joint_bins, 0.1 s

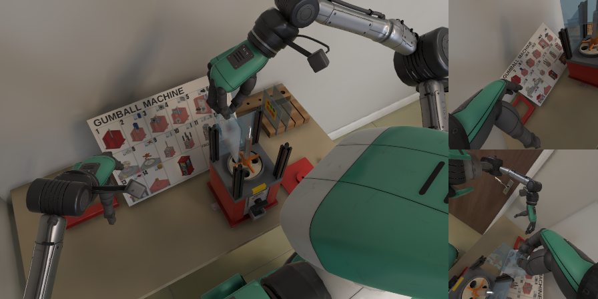R joints 126 33 -78 97 126 -71 -16, 407 38 452, 6 8 -99, 4 100 8, 0, tips 14 39 124, 23 52 125, 6 52 125, -10 43 56, -22 42 51. L joints 120 91 -85 125 97 -74 11, 431 300 316, 0 0 -100, -91 42 0, 96, tips 15 16 121, 21 -108 123, 4 -110 123, -13 -111 119, -28 -108 100. Torso joints 204. Base. Camera 58 255 925, 48 -29 -83, -50 -86 1

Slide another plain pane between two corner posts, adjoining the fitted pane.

127 129 128 130 127 129 127 0 128 128 128 128 128 128 128 128 128 128 128 128 128 128 128 128 128 128 128 128 128 128 255 128 128 128 128 128 128 128 128 128 128 128 128 128 128 128 128 128 128 128
